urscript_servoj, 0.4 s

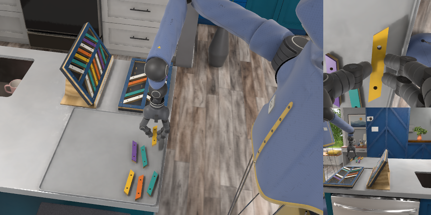R joints 99 43 -117 129 -70 -7 -13, 561 -200 991, 0 -1 -100, -99 -12 0, 14, tips 0 -19 176, 15 18 178, -15 18 178. Torso joints 842. Base. Camera 482 886 2149, 4 -74 -67, -99 -11 6
servoj([1.7359, 0.7434, -2.0371, 2.2518, -1.2252, -0.1275, -0.2298])
rq_move(231)
set_thumb([0.000, -0.019, 0.176])
set_index([0.015, 0.018, 0.178])
set_middle([-0.015, 0.018, 0.178])
set_torso([0.842])
set_base([0.000, 0.000, 0.0000])

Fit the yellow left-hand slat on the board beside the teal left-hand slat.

servoj([1.7935, 0.9309, -2.0865, 2.2326, -1.2367, -0.1000, -0.6840])
rq_move(255)
set_thumb([0.000, -0.006, 0.171])
set_index([0.015, 0.009, 0.175])
set_middle([-0.015, 0.006, 0.174])
set_torso([0.838])
set_base([0.000, 0.000, 0.0004])
